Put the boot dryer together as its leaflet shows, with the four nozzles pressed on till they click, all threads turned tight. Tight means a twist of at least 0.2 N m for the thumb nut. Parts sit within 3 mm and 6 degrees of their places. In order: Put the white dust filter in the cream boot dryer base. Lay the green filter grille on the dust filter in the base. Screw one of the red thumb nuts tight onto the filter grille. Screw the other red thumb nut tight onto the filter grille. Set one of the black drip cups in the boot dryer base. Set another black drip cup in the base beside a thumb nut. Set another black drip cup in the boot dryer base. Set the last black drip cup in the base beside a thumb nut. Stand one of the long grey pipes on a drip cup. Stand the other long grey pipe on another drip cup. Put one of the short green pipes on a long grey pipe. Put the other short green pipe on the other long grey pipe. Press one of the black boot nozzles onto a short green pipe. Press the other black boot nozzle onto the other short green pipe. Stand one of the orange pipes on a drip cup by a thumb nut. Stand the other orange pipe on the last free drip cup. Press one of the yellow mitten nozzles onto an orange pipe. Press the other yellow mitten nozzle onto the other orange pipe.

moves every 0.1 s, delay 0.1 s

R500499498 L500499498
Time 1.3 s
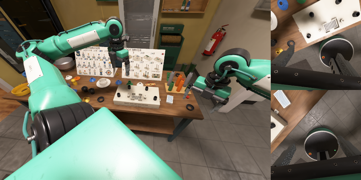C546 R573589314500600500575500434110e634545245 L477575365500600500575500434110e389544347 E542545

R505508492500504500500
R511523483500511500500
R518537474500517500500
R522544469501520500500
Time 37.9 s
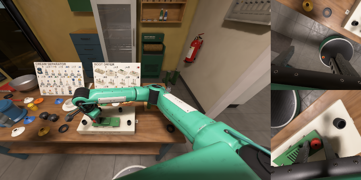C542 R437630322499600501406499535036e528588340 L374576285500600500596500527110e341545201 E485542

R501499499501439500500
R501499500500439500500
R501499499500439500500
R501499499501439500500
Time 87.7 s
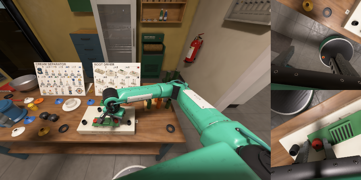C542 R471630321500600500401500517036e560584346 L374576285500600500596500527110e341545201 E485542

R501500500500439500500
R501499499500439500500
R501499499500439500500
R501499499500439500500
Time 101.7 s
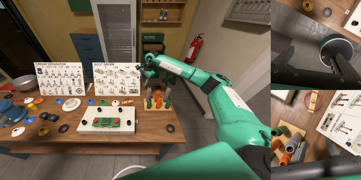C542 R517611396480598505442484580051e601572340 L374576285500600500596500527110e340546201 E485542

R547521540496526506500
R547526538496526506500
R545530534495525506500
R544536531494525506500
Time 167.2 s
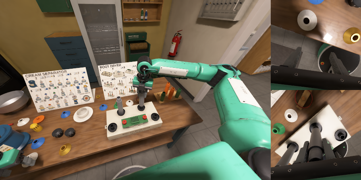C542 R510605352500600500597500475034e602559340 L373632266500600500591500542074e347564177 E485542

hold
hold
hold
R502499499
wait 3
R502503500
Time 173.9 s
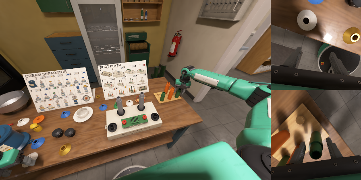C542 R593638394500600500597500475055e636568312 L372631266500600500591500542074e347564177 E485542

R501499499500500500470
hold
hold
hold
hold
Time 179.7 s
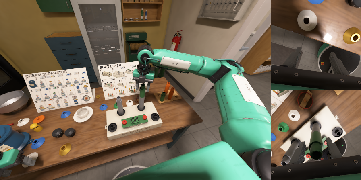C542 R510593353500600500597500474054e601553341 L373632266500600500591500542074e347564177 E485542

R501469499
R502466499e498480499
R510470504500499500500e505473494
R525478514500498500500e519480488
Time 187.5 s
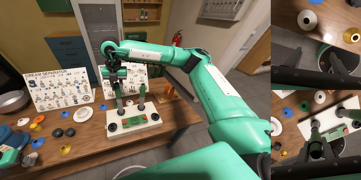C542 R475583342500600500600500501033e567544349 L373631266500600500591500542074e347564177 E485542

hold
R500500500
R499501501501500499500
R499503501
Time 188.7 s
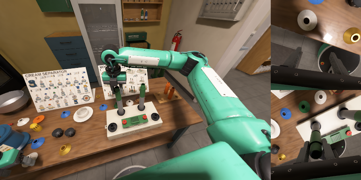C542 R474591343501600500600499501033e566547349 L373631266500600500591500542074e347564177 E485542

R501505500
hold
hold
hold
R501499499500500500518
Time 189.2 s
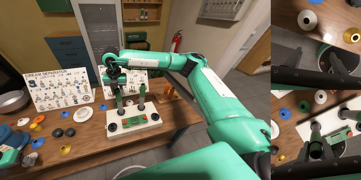C542 R474593343501600500600499501033e566549349 L373631266500600500591500542074e347564177 E485542

hold
hold
hold
R502492499 L506500508500498500500
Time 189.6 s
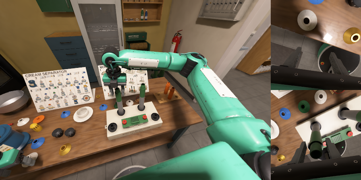C542 R474593343501600500600499501051e566549349 L373631266500600500591500542074e347564177 E485542

R502478499 L513501523500495500500
R503467500 L520502539500492500500
R505464499e501478497 L525503548500489500500
R518469497e516471494 L528503551500488501500
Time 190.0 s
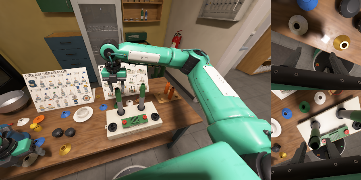C542 R475583343501600500600499501051e566545349 L378632278500600500587500550074e342561190 E485542

R540477495e538477491 L529503552500488501500
R559487493500499501500e555493489 L528502551501488500500
R567495492500498501500e562504486 L527502548501489500500
R569499492e563509482 L522502541501491500500
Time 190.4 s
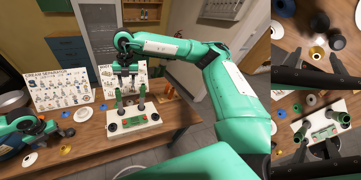C542 R492575341500600501600500502051e580537345 L390634299500600500576500564074e339553222 E485542

R569502492499499499500e564511477 L517502532501493500500
R569505491499498499500e563514472 L511500520501495500500
R568506491e564515466 L505499509
R569508491500498500500e561517460
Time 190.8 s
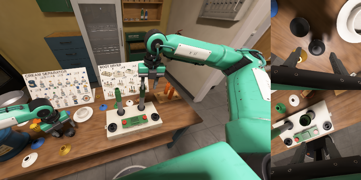C542 R519577338500600500600500504051e607541336 L396635311500600500570500571074e341551240 E485542

R569510492e562518453 L500499499
R568511492e556516448
R568512492500499499500
R567514492500498499500
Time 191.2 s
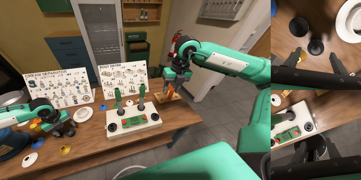C542 R547581335500600500600500506051e633548316 L395635311500600500570500571074e341551241 E485542

R567516492
R565518492499498500500
R562519493
R552518494500499499500
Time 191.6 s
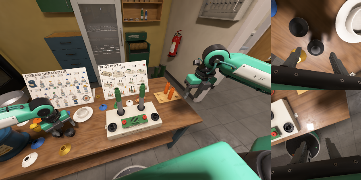C542 R575588333499600500600501509051e651555289 L395635311500600500570500571074e341551241 E485542

R539515495
R524510496
R511504498
hold
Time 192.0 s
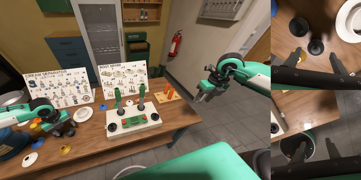C542 R589594331500600500600500509051e657557271 L395635311500600500570500571074e341551241 E485542

hold
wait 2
R499499499
R498499499
hold
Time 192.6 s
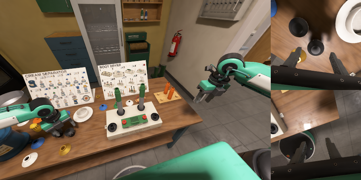C542 R589594331500600500600500509051e657557270 L395635311500600500570500571074e341551241 E485542

hold
hold
L500508499
L500517499499500499500
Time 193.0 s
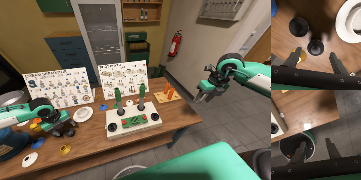C542 R589594331500600500600500509051e657557270 L395635311500600500570500571074e341551241 E485542

L500522499e501505507
L500521499e502506508
L500517499e502505507
L500512498
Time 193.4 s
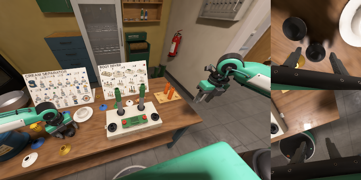C542 R589594331500600500600500509051e657557270 L395644311501600499570500571074e342554243 E485542

L500505499501500500500
L500501499
hold
hold
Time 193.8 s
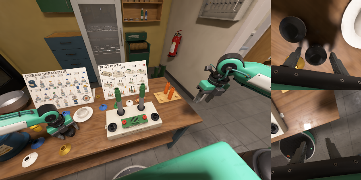C542 R589594331500600500600500509051e657557270 L395647311501600500570500571074e342555244 E485542

L500499499500500500466
hold
hold
hold
L501498499
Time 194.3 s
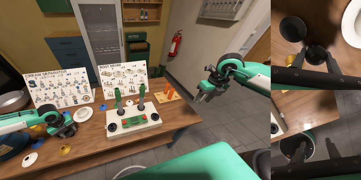C542 R589594331500600500600500509051e657557270 L395647311500600500570500571050e342555244 E485542

L503489496
L507477494
L517465493
L529458493e503485507
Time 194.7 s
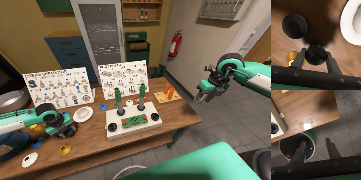C542 R589594331500600500600500509051e657557270 L397642310501600500570500571050e342553243 E485542

L538455496e507480518
L543455499e511477526
L545457503e515478533
L547458505e519477537
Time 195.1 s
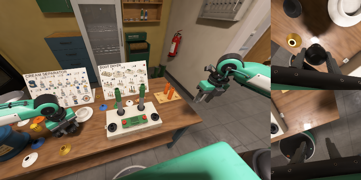C542 R589594331500600500600500509051e657557270 L411625309500600500570500571050e344546248 E485542

L548459508e523475540
L549461509e528474541
L549462511
L550464513
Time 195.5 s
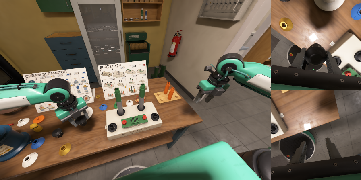C542 R589594331500600500600500509051e657557270 L431608312500600500570500571050e353535264 E485542

L550465514
L550466515501500500500e541475536
L551467517e544476534
L551469518e546480532
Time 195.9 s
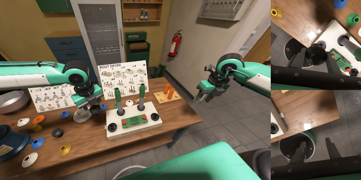C542 R589594331500600500600500509051e657557270 L452593318500600500570500571050e368525280 E485542

L552470520e547483530
L551472522e549485527
L551474524e551488526
L551477526e553491524
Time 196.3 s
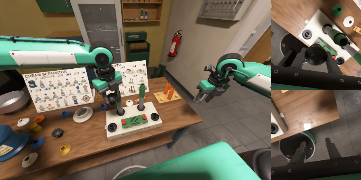C542 R589594331500600500600500509051e656557270 L474581327500600500570500571050e387517293 E485542

L551480529e554494522
L550484531e556498520
L546489534e555502518
L540494534
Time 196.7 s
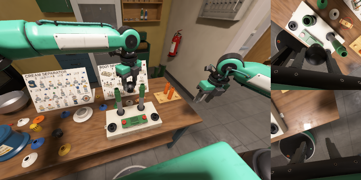C542 R589594331500600500600500509051e656557270 L495572339500600499570501571050e410514302 E485542

L530498529
L520501521
L509501511501500500500
hold
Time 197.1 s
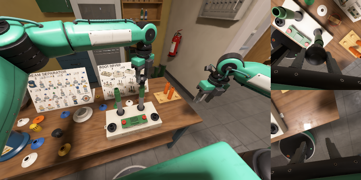C542 R588594331500600500600500509051e656557270 L509571351500600499570500571050e426516307 E485542

hold
hold
hold
hold
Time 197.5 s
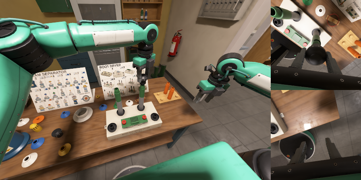C542 R588594331500600500600500509051e656557270 L510571352500600500570500571050e428517307 E485542

L499499499
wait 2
L498504499499500499500
L498508500
L498510500
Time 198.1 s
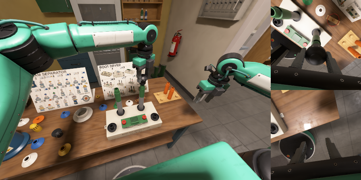C542 R588594331500600500600500509051e656557270 L510573352501600499570500571050e427517307 E485542

L499509499
L499510498
L499512498
L499512499e501505502
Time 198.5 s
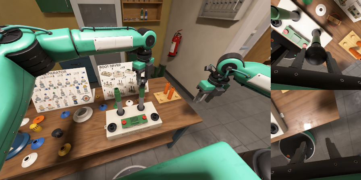C542 R588594331500600500600500509051e656557270 L509577353501600499570500571050e427520308 E485542

L499513499e502504502
R499499499 L500512499
L499514499
R499500500500499500500 L499515499
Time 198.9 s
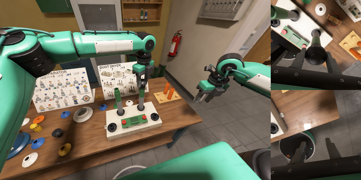C542 R588594331500600500600500509051e656557271 L510581353501600499570500571050e426521309 E485542

R499499500
L499507499
L499503499
L499502499
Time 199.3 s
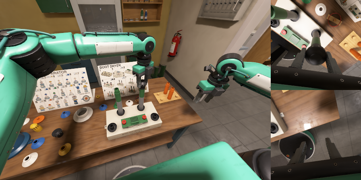C542 R588594331500600500600500510051e656557271 L510581353501600499570500571050e427522310 E485542

hold
hold
L499499498
hold
L499499499
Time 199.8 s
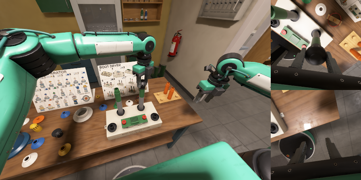C542 R588594331500600500600500510051e656557270 L510581353501600499570500571050e427521309 E485542

hold
L500499499500500500526
hold
hold
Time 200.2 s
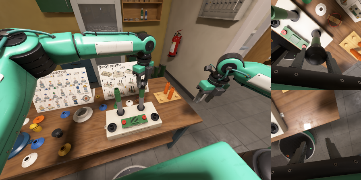C542 R588594331500600500600500510051e656557270 L510581353501600499570500571058e427521309 E485542

L499499498
L499498498
L499488499
L498476499
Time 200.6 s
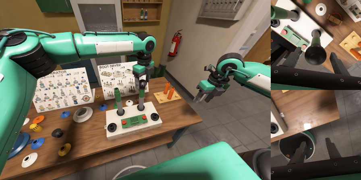C542 R588594331500600500600500510051e656557270 L510581352501600499570500571076e427521309 E485542

L488472503
L474478508500501500500
L456490507500502500500e469498494
L443501502500503499500e454501491
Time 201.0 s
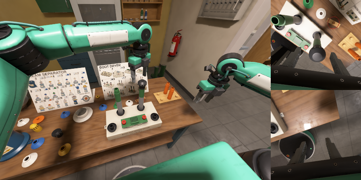C542 R588594331500600500600500510051e656557270 L503571355501600499571500571076e423518307 E485542

L436508496500503500500e446505487
L435512491500503500500e446508485
L437515488500503500500e447510482
L438517487500503500500e448513480
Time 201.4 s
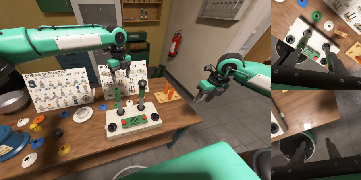C542 R588594331500600500600500510051e656557270 L477575353501600499574499567076e402519302 E485542

L438520486500503501500e450514477
L440521484499503500500e454514475
L440522483499503500500
L441523482500503500500
